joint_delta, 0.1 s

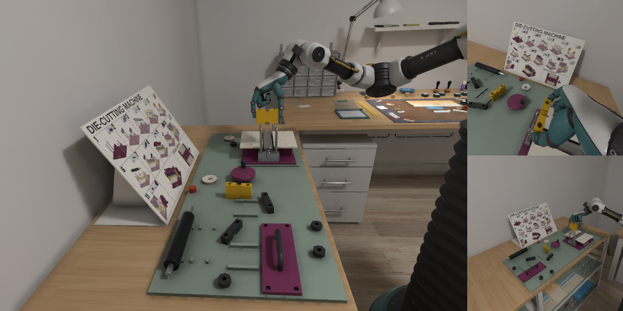R joints 21 55 98 59 -71 36, 535 -453 181, 14 40 -91, 94 -35 -1, 43, tips 15 8 124, 15 86 125, 7 45 63, -10 43 56, -22 42 51. Torso joints 347. Base. Camera 868 344 455, -23 -87 -44, -96 28 -4

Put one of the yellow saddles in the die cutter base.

R501491507493493501485t501530495i502471496m500500500r500500500l501499501 B500500500
